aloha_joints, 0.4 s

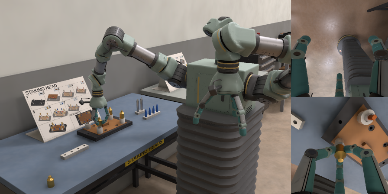R joints 133 30 123 109 44 38 -127, 255 -588 91, 0 -1 -100, -98 -18 0, 20, tips 0 -17 145, 17 10 145, -15 9 145. L joints 128 38 -105 89 -105 125 -53, 485 231 366, 0 0 -100, 51 -86 0, 142, tips 0 82 147, 71 -41 147, -71 -41 147. Torso joints 392. Base. Camera 1261 570 698, -74 -61 -30, -63 78 -2
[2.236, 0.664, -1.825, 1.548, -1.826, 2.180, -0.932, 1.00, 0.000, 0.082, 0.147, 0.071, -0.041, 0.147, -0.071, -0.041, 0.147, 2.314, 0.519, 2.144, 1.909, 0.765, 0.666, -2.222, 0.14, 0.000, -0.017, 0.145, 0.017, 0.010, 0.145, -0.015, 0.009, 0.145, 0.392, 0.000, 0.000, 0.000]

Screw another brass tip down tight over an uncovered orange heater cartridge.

[2.236, 0.665, -1.825, 1.549, -1.826, 2.181, -0.932, 1.00, 0.000, 0.082, 0.147, 0.071, -0.041, 0.147, -0.071, -0.041, 0.147, 2.317, 0.516, 2.140, 1.910, 0.758, 0.672, -2.221, 0.04, 0.000, 0.000, 0.135, -0.008, -0.005, 0.128, 0.008, -0.002, 0.131, 0.392, 0.000, 0.000, 0.000]
